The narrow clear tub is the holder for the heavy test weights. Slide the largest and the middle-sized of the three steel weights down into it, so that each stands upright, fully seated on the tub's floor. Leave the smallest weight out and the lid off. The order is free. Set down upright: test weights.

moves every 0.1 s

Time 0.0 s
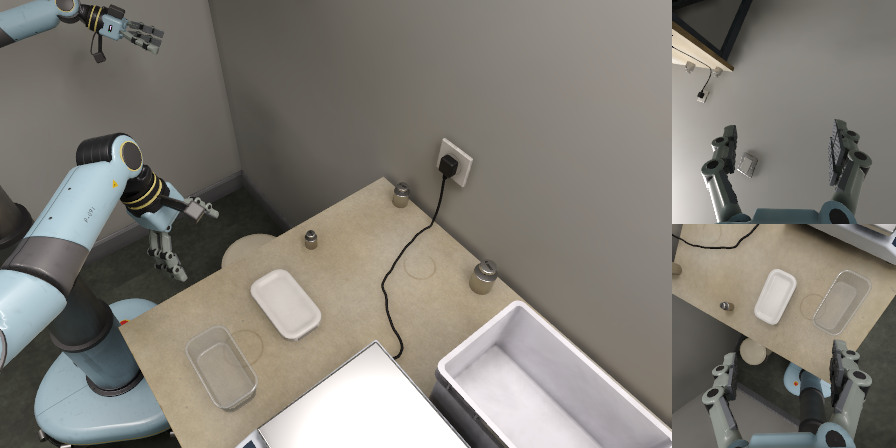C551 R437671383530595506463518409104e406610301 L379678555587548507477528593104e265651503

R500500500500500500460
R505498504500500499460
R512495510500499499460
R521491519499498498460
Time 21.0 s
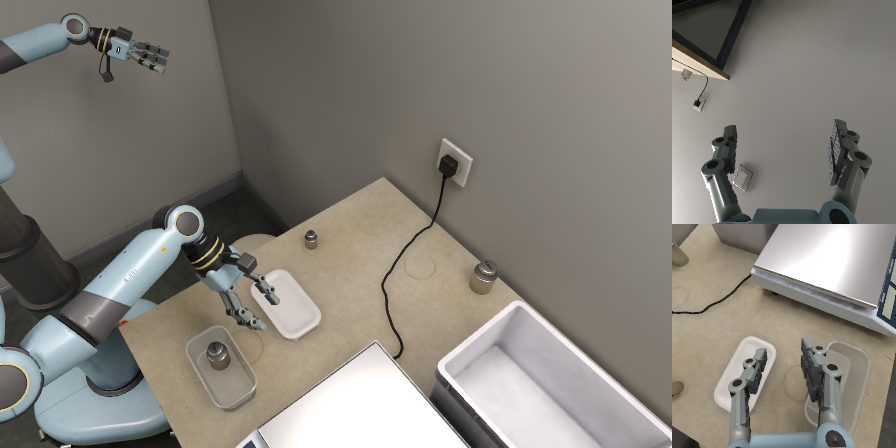C551 R469698366557578474457502410051e391655316 L379694555587548507477528593104e265666503

R556488521498492493500
R555488521498491492500
R555487521498491492500
R555488521498491492500
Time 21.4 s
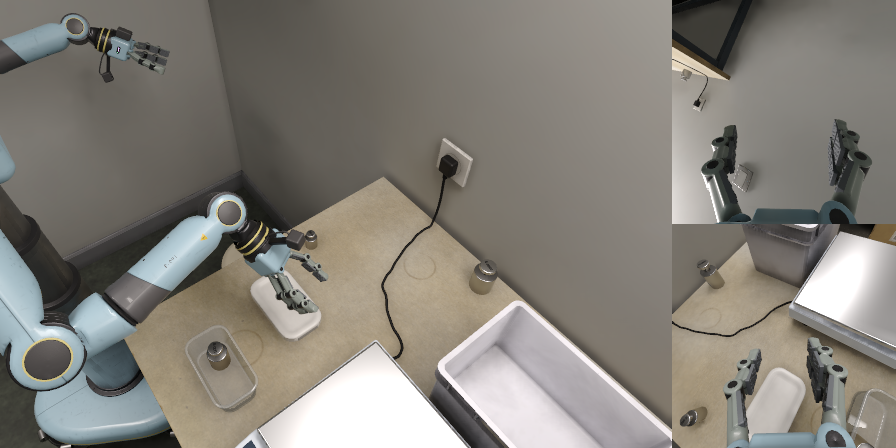C551 R492693375567571479467503406059e399661330 L379694555587548507477528593104e265666503

R556487521498491492500
R556488521497491492500
R555488521497491492500
R555488521498491492500
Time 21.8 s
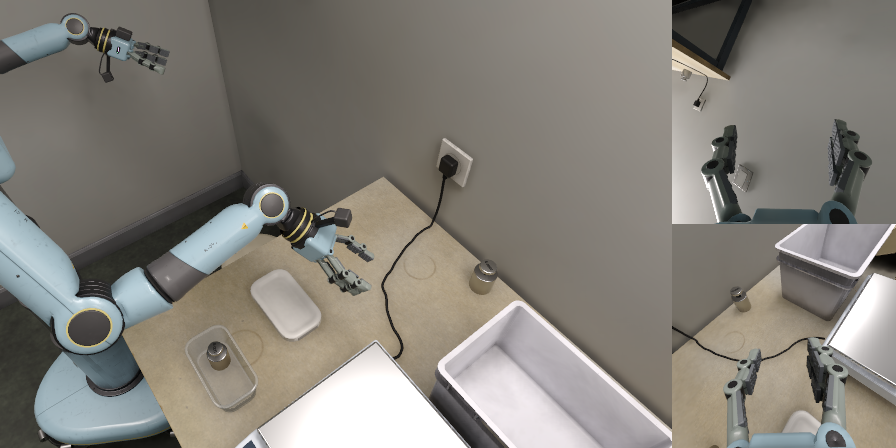C551 R512689382575564484477502403059e408662345 L379694555587548507477528593104e265666503

R555488521498492492500
R554488522498492493500
R554488522498493494500
R554488522499493494500
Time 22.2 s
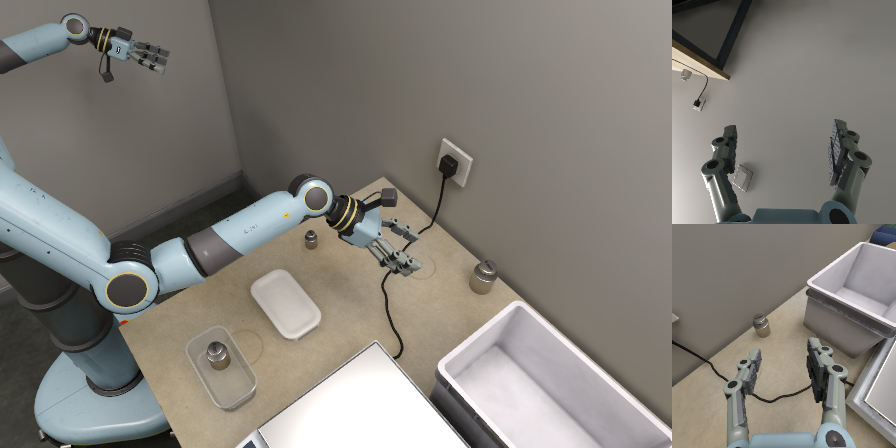C551 R537683391582556491489501401059e420658360 L379694555587548507477528593104e265666503

R553488521499494494500
R550489520499495495500
R542491517499496497500
R530494514
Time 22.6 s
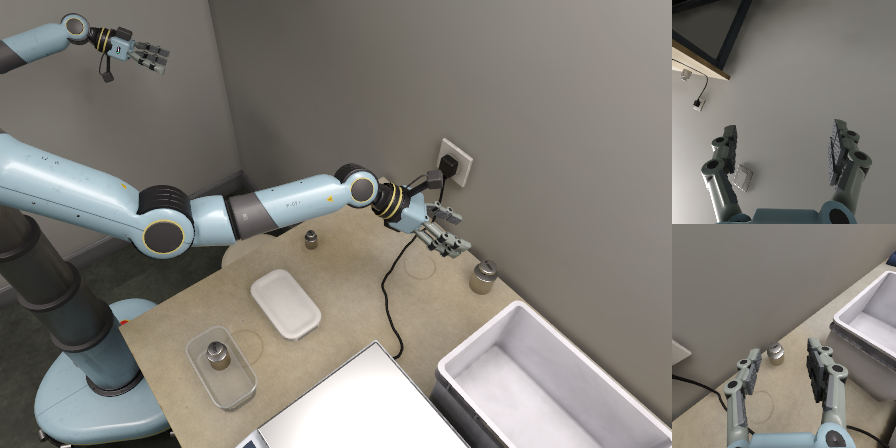C551 R558678399586551496495500400059e433643376 L379694555587548507477528593104e265666503

R516497508500498499500
R506499505
hold
hold
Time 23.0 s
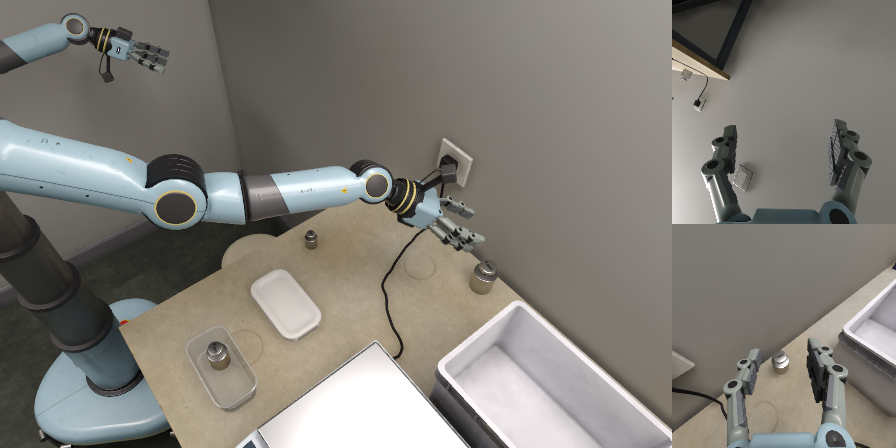C551 R563677401587550497497500400059e437635381 L379694555587548507477528593104e265666503

R499500500
hold
hold
R500499500
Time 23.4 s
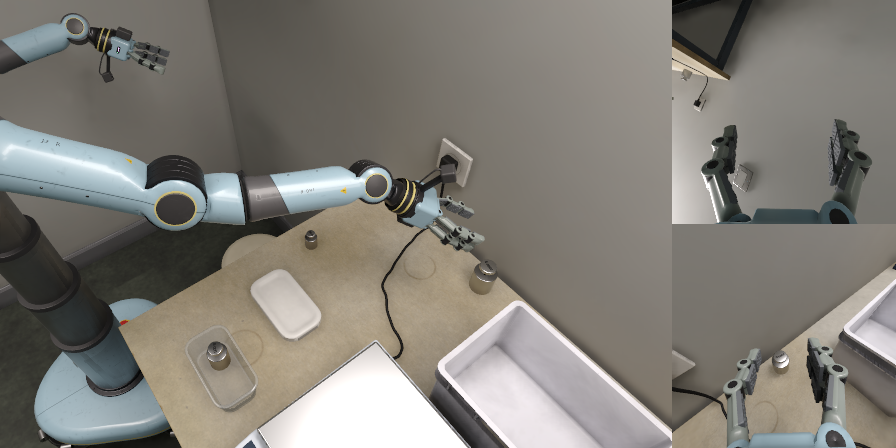C551 R562678401587550497497500400059e437636381 L379694555587548507477528593104e265666503

L500501500
Re500503500 L500502500e500503500
L500504500e500505501
L499505500e499506501
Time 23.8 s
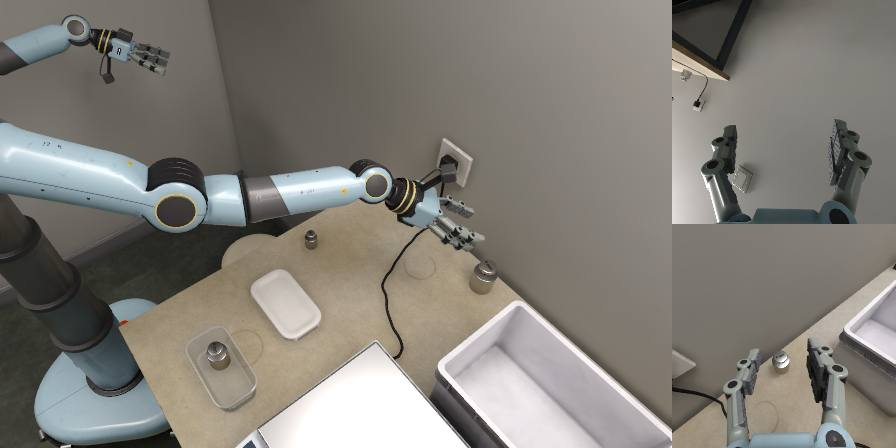C551 R563678401587550498497500400059e437637381 L379695555587548507477528593104e265667503

R500499499e500508498 L499506500e499507500
Re500509498 L499507500e500508500
Re500511498 L500509500e500510500
Re500513498 L500511500e501512500
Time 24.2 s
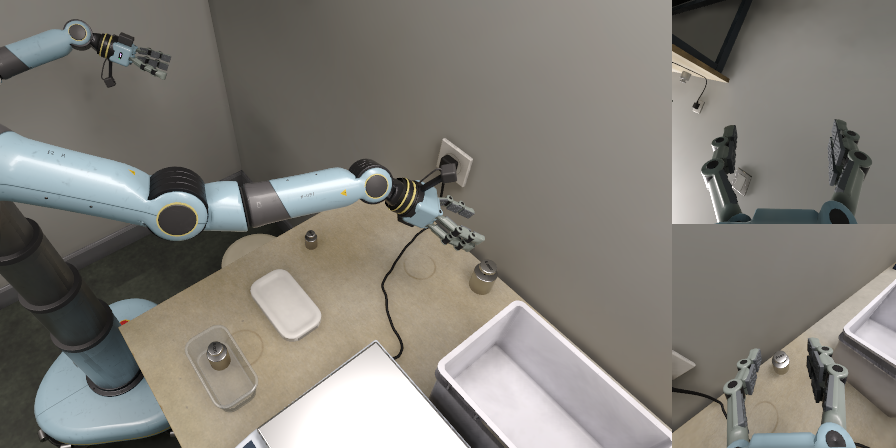C551 R563677401587550497497500400059e437641380 L379698555587548507477528593104e265670503

Re500514497 L500512499e500513500
Re500515497 L500513499e499514500
Re500516497 L499514500e499515500
R500498499e501516498 L499515500e499516501
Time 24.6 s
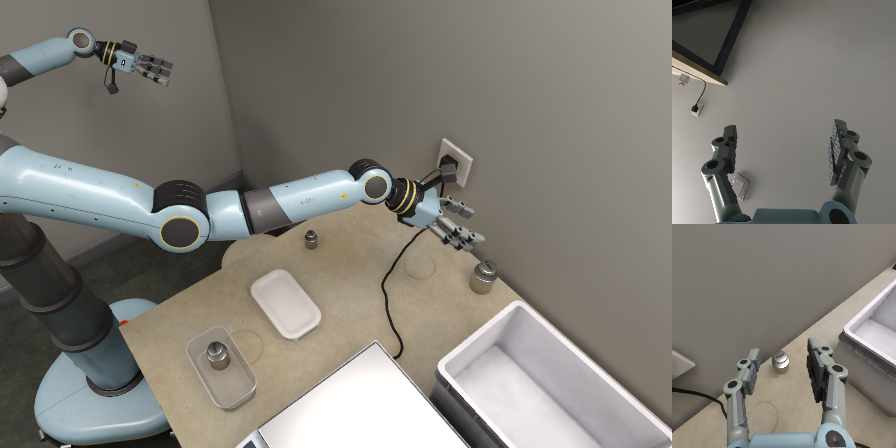C551 R563678401587550498497500400059e437647379 L379704555587548507477528593104e265676503

Re501517498 L500517500e500517501
Re502517498 L500518500e500519500
Re502518499 L500519500e499519500
Re502518499 L499519500e499520501
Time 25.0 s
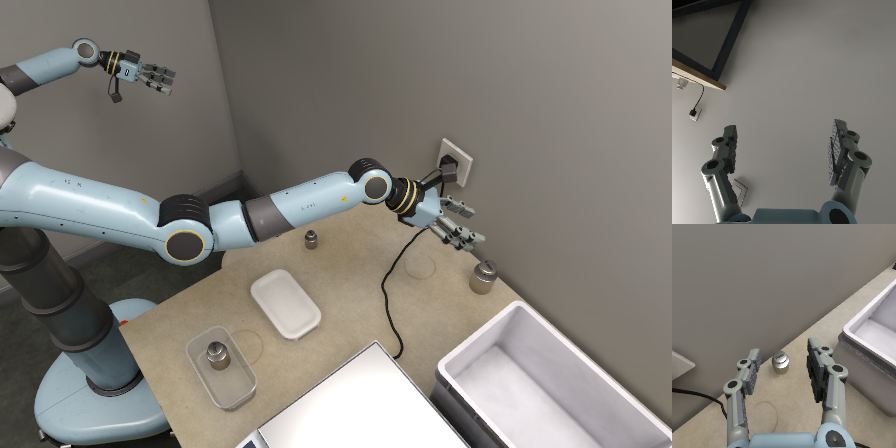C551 R563677401587550498497500400059e437654378 L379712555587548507477528593104e265683503

Re503518499 L500520500e500521501
R500499500e503518500 L500521500e500521501
Re504517500 L500522500e500521500
Re504517500 L499523500e500521500
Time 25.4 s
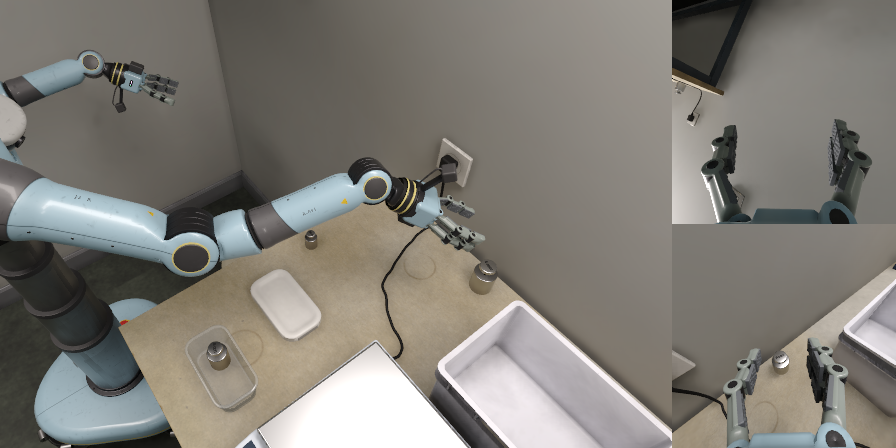C551 R563677401587550498497500400059e438661377 L379721555587548507477528593104e265692503

Re504517500 L499524499e500522499
R500499500500501500500e504517501 L499524499e500522499
Re505516501 L500524500e500523500
Re505517501 L500523500e500523501
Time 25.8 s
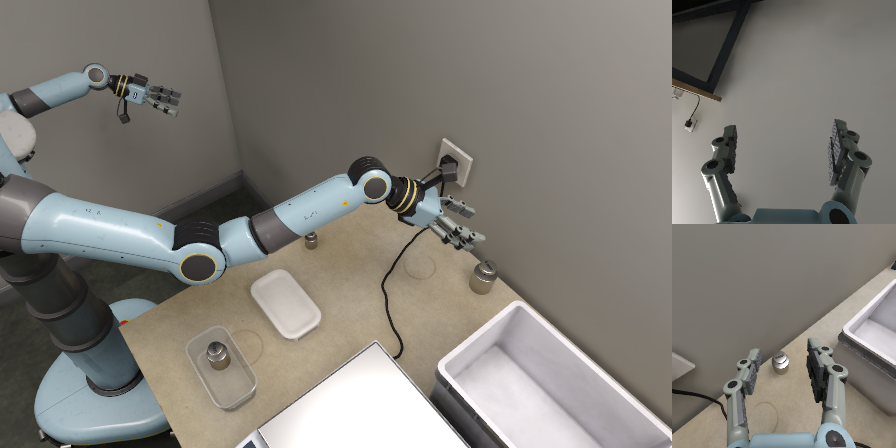C551 R563677401587550497496500400059e440668377 L379729555587548507477528593104e265701503

Re505517500 L500524500e500523501
Re505516500 L500522500e499522501
Re505515501 L499522500e500522501
Re505515501 L500521500e499521501
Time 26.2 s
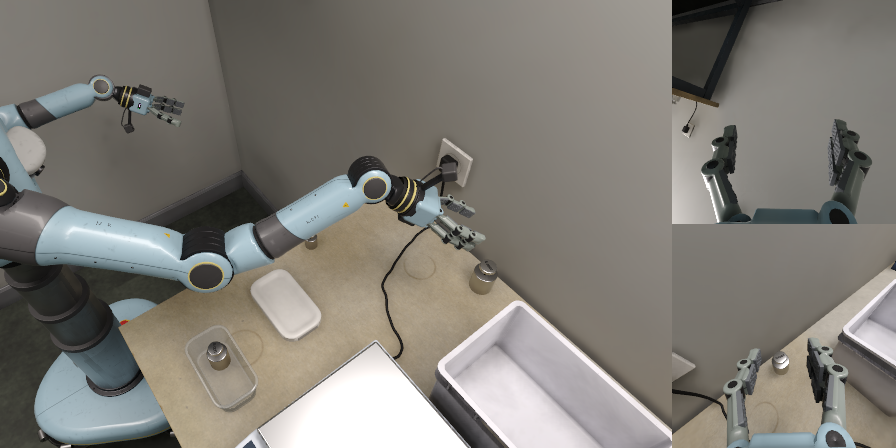C551 R563677401587550497496500400059e442675377 L379740555587548507477528593104e265710503

Re505515501 L499522500e499521501
Re506514501 L500521500e499521501
Re506514502 L500521499e499521501
Re506514502 L500521499e499522501
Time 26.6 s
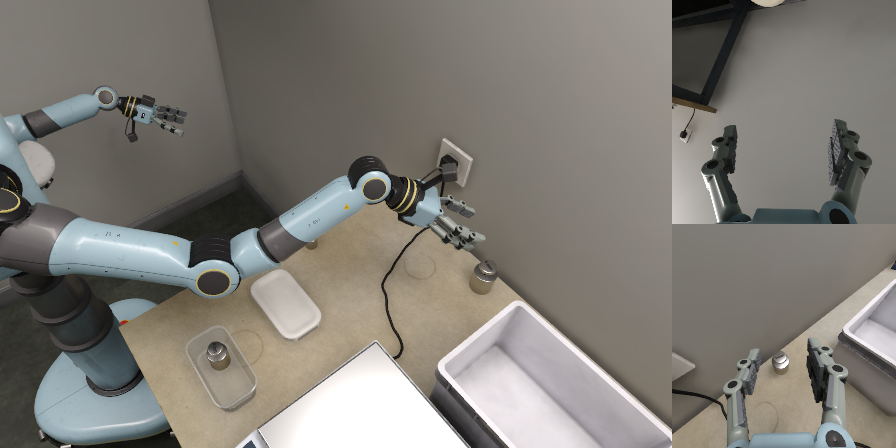C551 R563677401587550497497500400059e444681378 L379749555587548507477528593104e264718504

Re506514502 L500522500e499521502
Re506513503 L499522500e499521502
Re506513503 L499521500e499521502
Re506513503 L499522500e499521502
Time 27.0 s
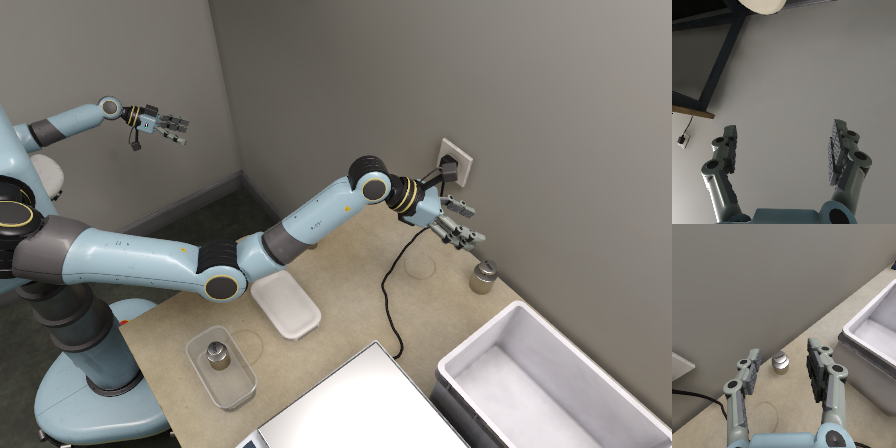C551 R563677401587550497497500400059e447686379 L378758555587548507477528593104e264727504

Re506513503 L500522500e499521502
Re506512504 L500521500e499521502
Re506512504 L500521500e499521502
Re507512504 L500520500e498520503
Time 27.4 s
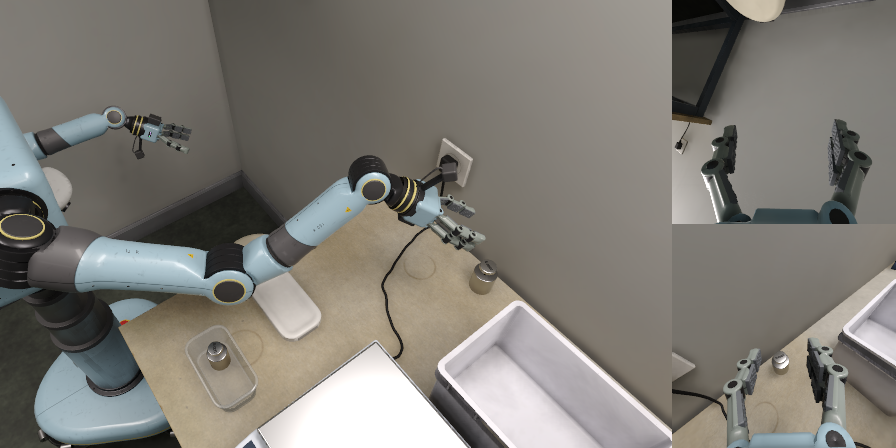C551 R562677401587550497497500400059e449691381 L379767555587548507477528593104e263735505

R500500500e507512504 L500519500e498520504
Re507512504 L500518500e497519504
Re506511504 L499517500e497518504
Re506509504 L499516499e498516503
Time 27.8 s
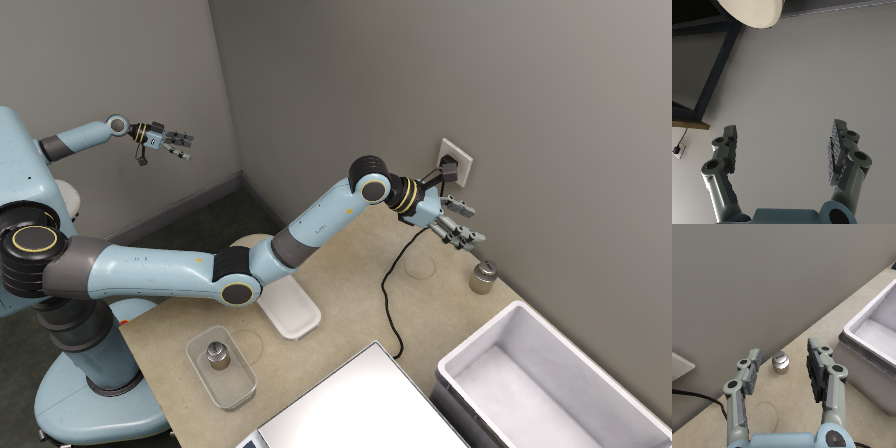C551 R563677401587550497497500400059e452696382 L379773555587548507477528593104e262743507

Re505507503 L500515499e498514502
Re504507503 L500514500e500513501
Re504506503 L500512500e499512502
R500501500e503506502 L500511500e499510502
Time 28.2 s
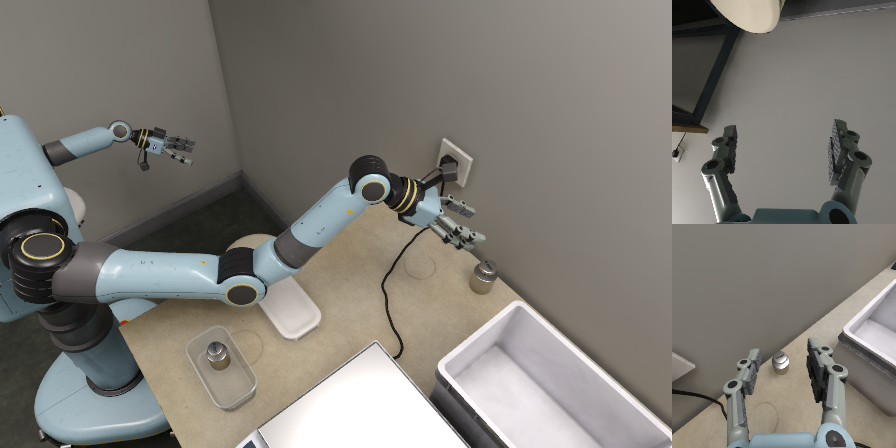C551 R563677401587550497497500400059e454698384 L379779555587548507477528593104e262748508

Re503505502 L500510500e499509501
Re502504502 L500508500e499508501
L499507500e499506501
L499505500e499505501
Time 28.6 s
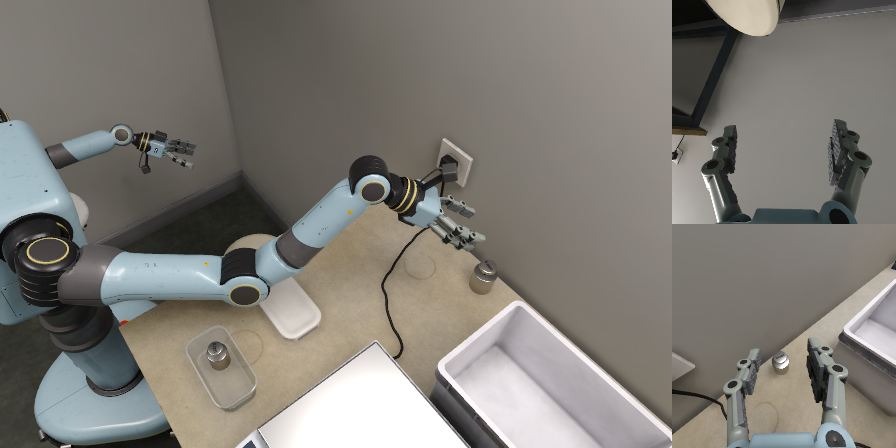C551 R563677401587550497497500400059e455700385 L379783555588548507477528593104e261752508

L500504500e500504500
L500503499e500503500
hold
hold
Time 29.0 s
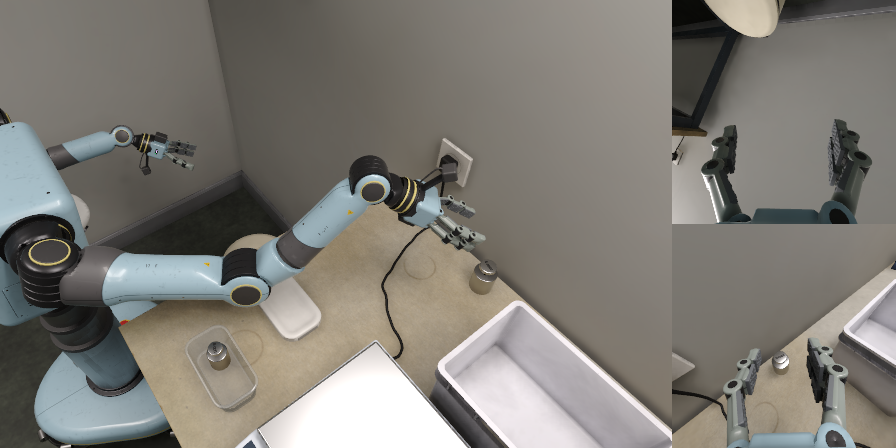C551 R563677401587550497497500400059e455701385 L379783555588548507477528593104e261753508

hold
hold
R504508501
R509515503
R516526506
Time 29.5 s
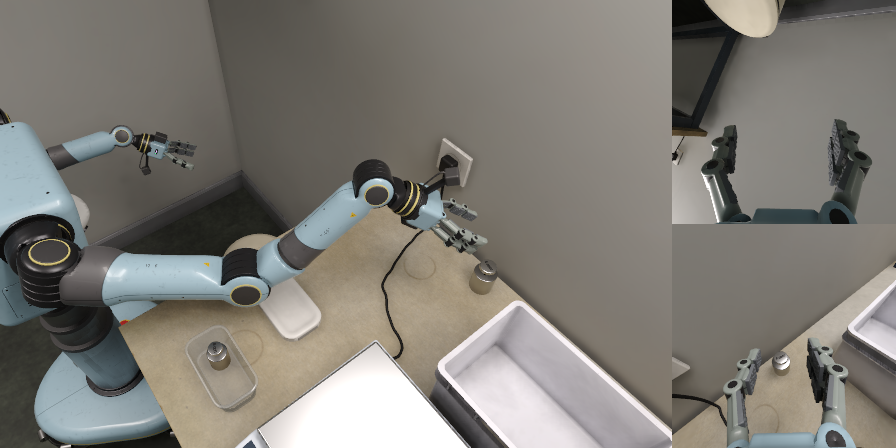C551 R564680401587550497497500400059e455701385 L379783555588548507477528593104e261753508

R519530507
R518529507
R514523505
R508513503
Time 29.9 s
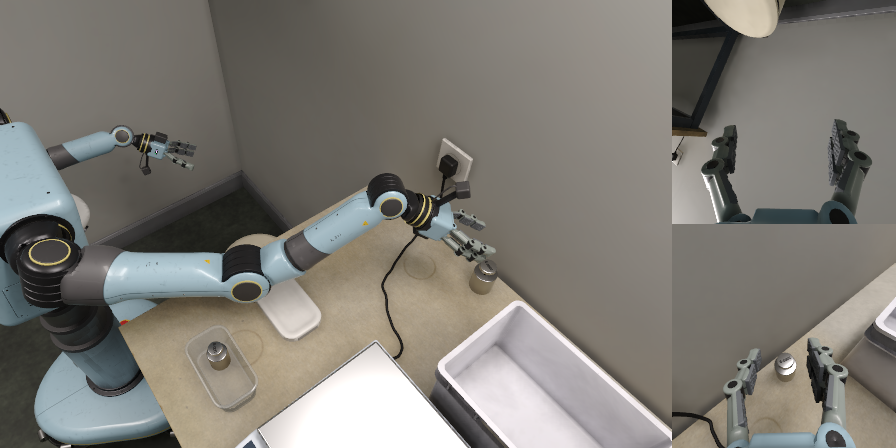C551 R572692404587550497496500400059e455701387 L379783555587548507477528593104e261753508

R503506501
hold
hold
hold
R506507499
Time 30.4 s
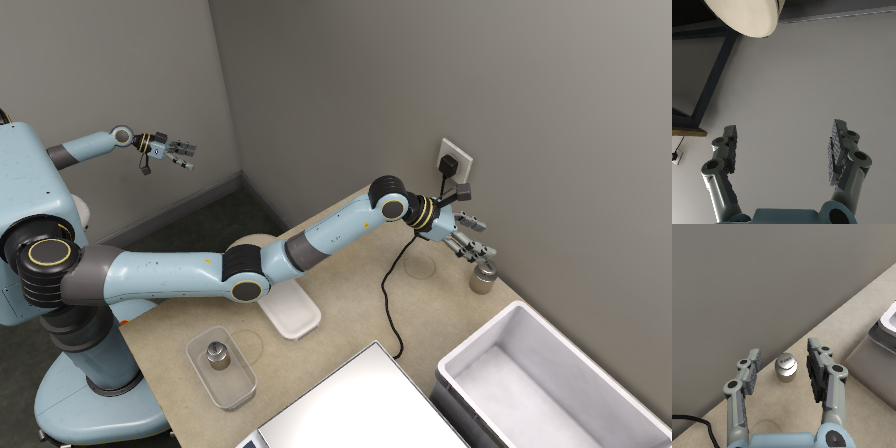C551 R572693404587550497496500400059e455701388 L379784555587548507477528593104e261753508

R512516499
R517529499
R518537499
R512537499
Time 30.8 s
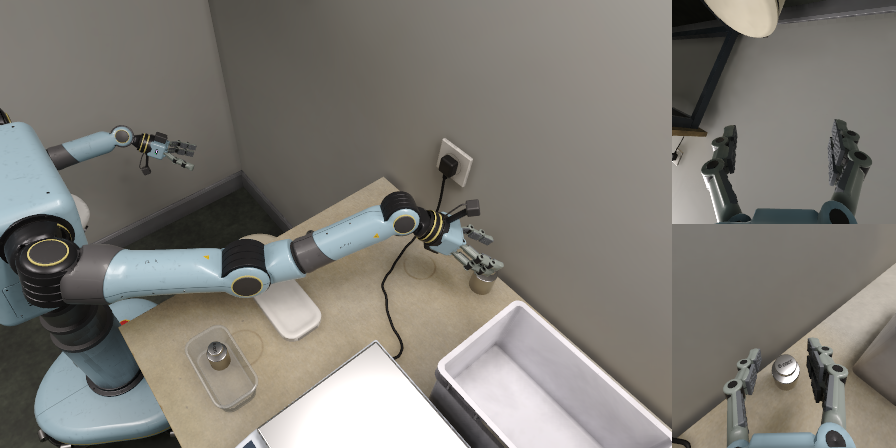C551 R579703404587550497496500400059e455698389 L379784555587548507477528593104e261753508

R505529499
R500520500
R500512500
R499507500
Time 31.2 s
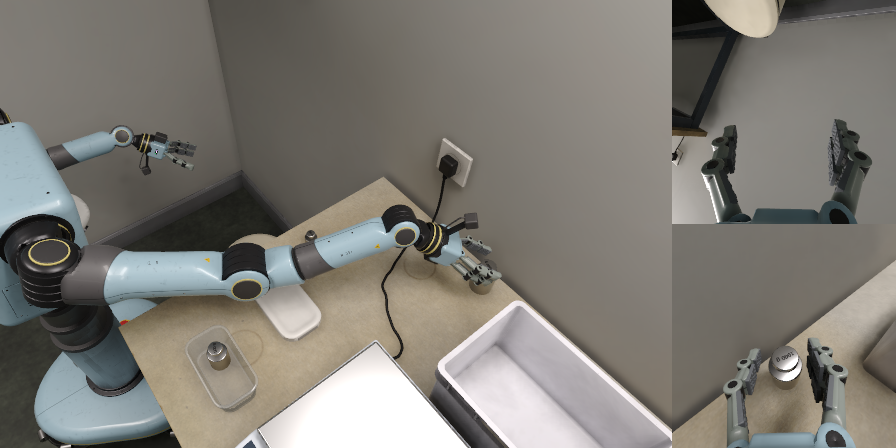C551 R580713404587550497496500400059e455701388 L379784555587548507477528593104e261753508

hold
hold
R500499500500500500465
hold
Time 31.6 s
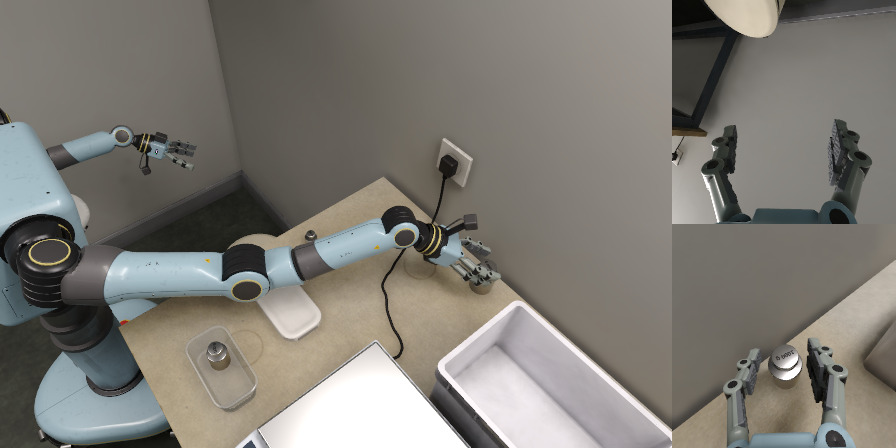C551 R580713404587550497496500400057e454702388 L379784555587548507477528593104e261753508

hold
hold
hold
hold
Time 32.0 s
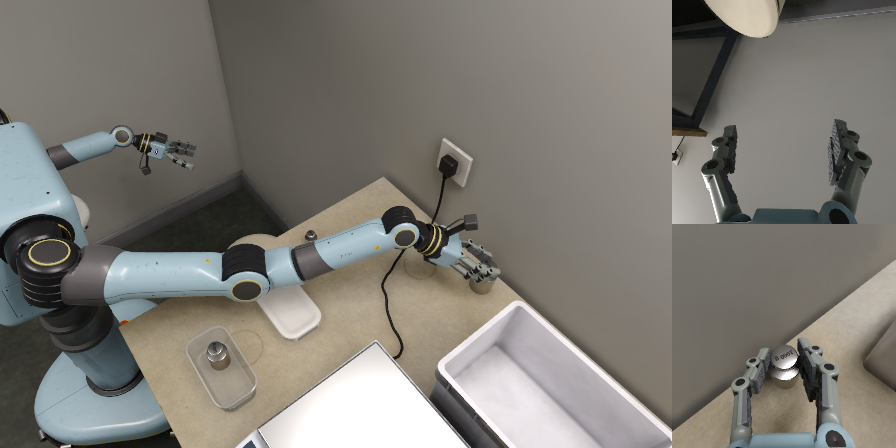C551 R580713404587550497496500400036e454701388 L379784555587548507477528593104e261753508

hold
hold
R500491500
R499481500
R498465500
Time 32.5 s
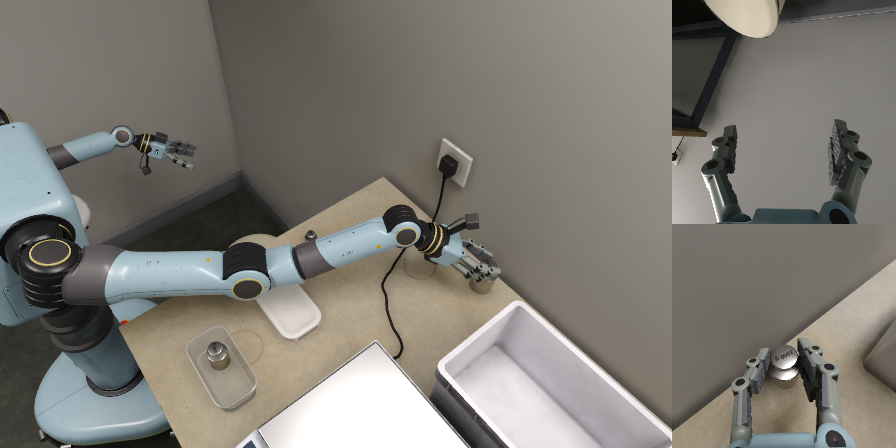C551 R580713404586551497496500400036e455700389 L379784555587548507477528593104e261753508

R494451498
R487445495
R481447491
R476450488
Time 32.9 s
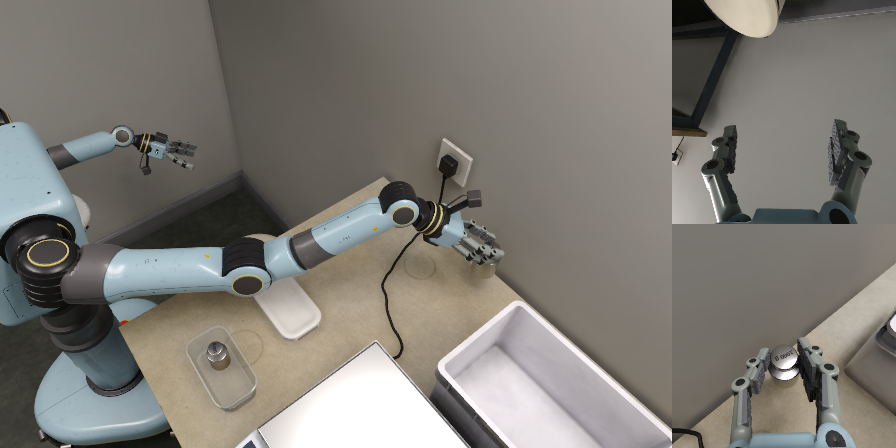C551 R576693402586551497496500400036e455696388 L379784555587548507477528593104e261753508

R473453486
R472458486
R474463488
R479472490
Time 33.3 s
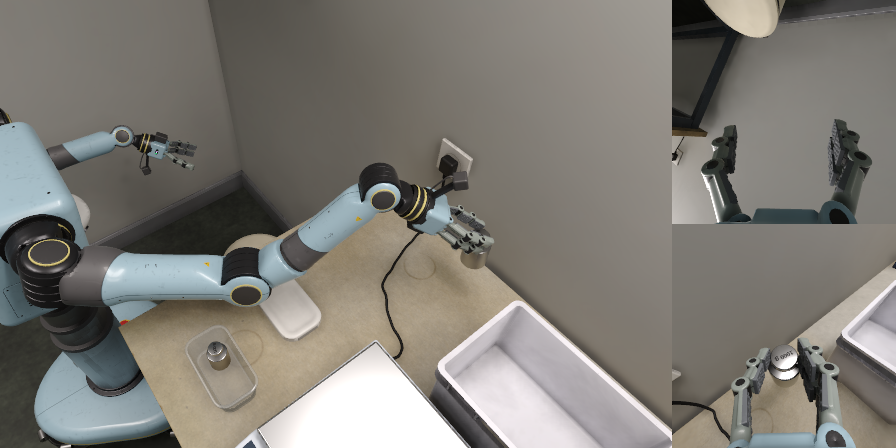C551 R565678397586551497497500400036e456698383 L379784555587548507477528593104e261753508

R486480493
R493489496
hold
R498496499
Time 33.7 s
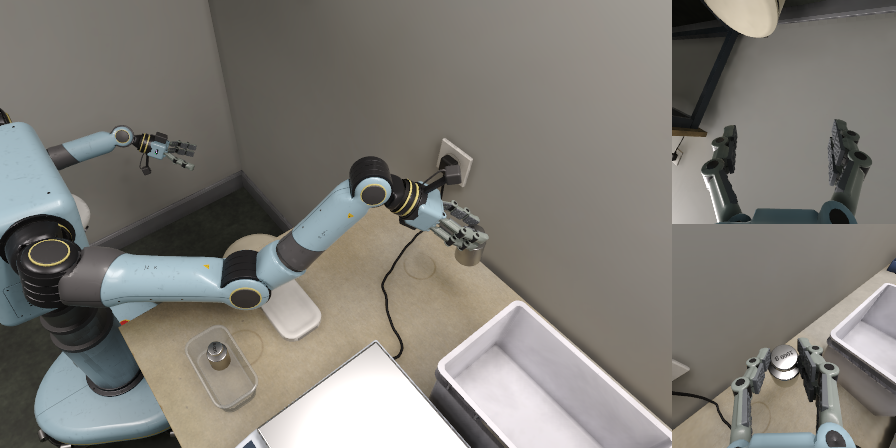C551 R562673396586550497497500400036e456698382 L379784555587548507477528593104e261753508

hold
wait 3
R497495500
R496494500
hold
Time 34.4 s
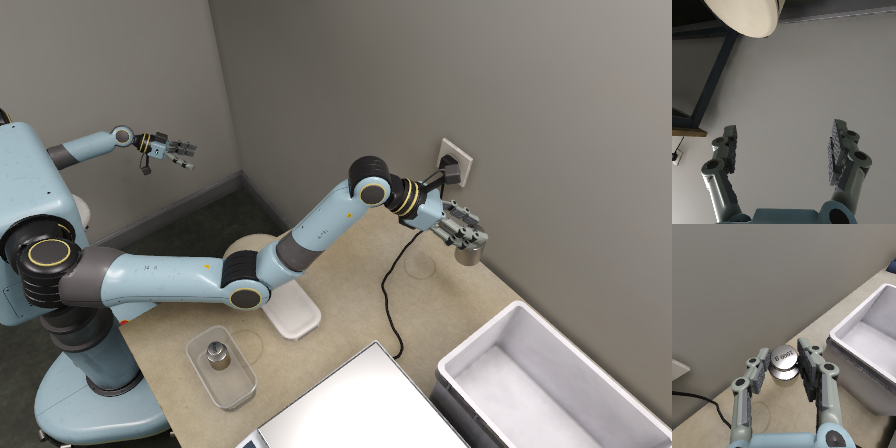C551 R562673395586550497497500400036e456698382 L379784555587548507477528593104e261753508

hold
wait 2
R498497500 L499499500
L499497500
Re499499499 L499496500e500497500
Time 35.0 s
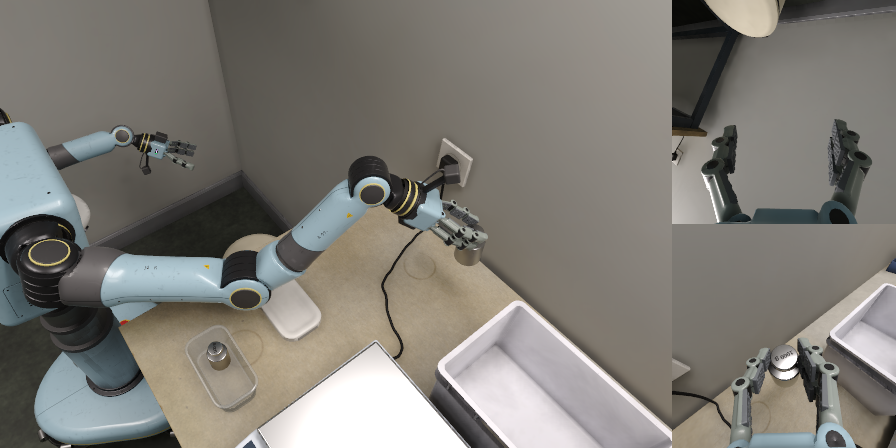C551 R562673395586550497497500400036e456698382 L379783555587548507477528593104e261753508

R498497499 L499494500e501496499
L499493500e501494498
L499492500e501494499
Re498496498 L500491500e501492499
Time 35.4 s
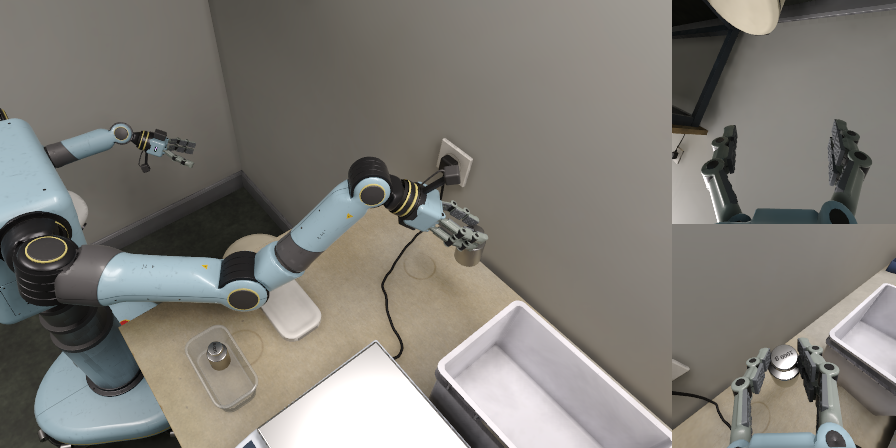C551 R562673395586550497497500400036e455697381 L379781555587548507477528593104e261750508

Re497495497 L499489500e501491498
Re497495497 L499487500e501489498
Re496495496 L499486500e501488498
Re496494496 L499486500e501488498
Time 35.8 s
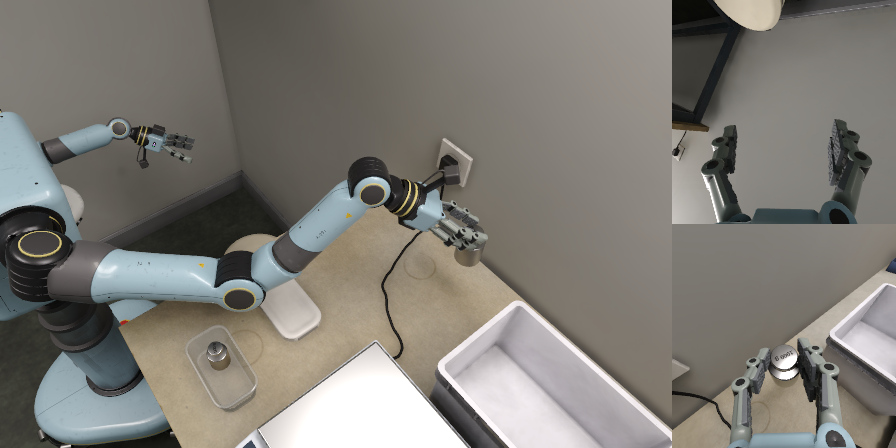C551 R562673395586550497497500400036e454696380 L379775555587548507477528593104e262746508

Re496493496 L499484500e501486498
R498497500e495493496 L499483500e501485498
Re495492496 L499482500e501484498
Re495492495 L499481500e501483497
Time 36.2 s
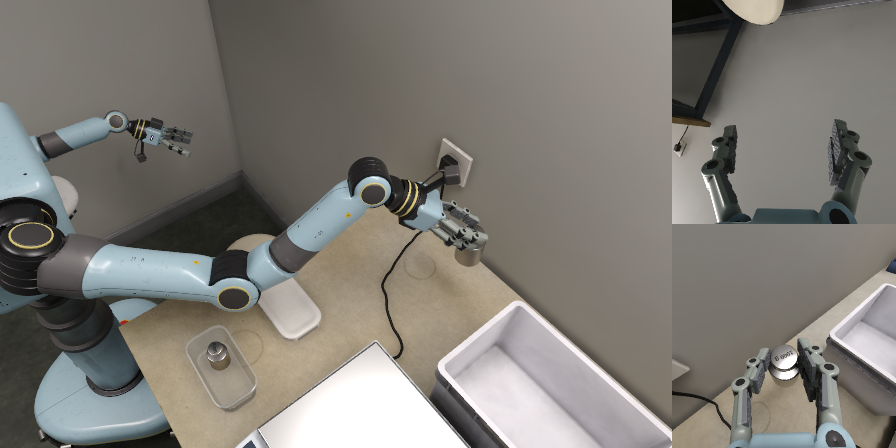C551 R562673395587550497497500400036e452693378 L379768555587548507477528593104e262740507

Re494491495 L499480499e501482497
Re494490495 L499479499e501481497
Re494489495 L499478500e501480498
Re493489495 L499477500e501479498
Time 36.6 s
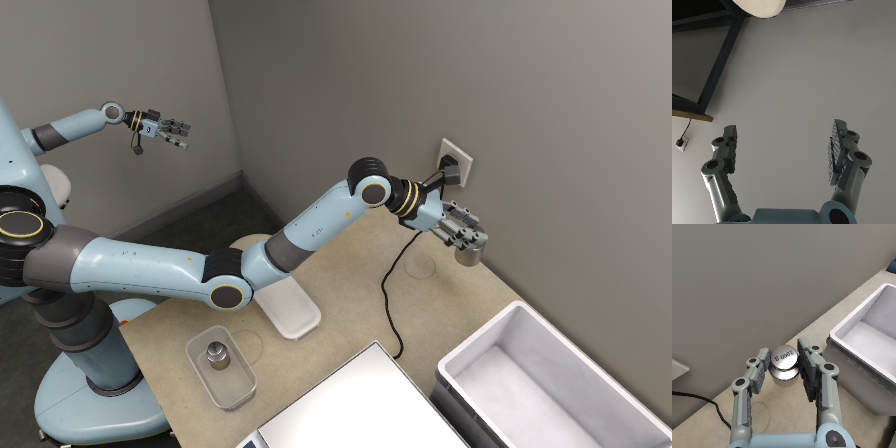C551 R562673395586550497497500400036e449689376 L379760555587548507477528593104e263733506

Re493488495 L499477500e501479498
Re493488495 L499477500e501479498
Re494488495 L499476500e501479499
Re494488496 L499475500e500479499
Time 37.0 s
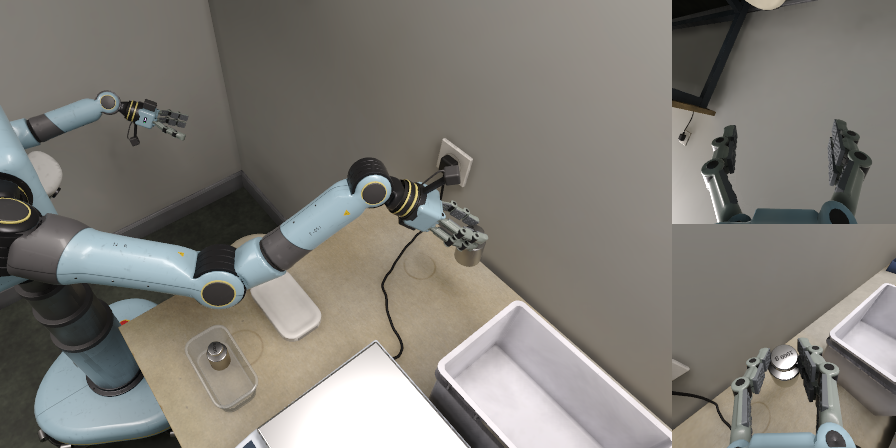C551 R562673395586550497497500400036e447684375 L379752555587548507477528593104e263724505

Re494488496 L499475500e500478500
Re494487496 L499474500e500478500
Re494487496 L499475500e500478499
Re494487496 L499476500e500478499
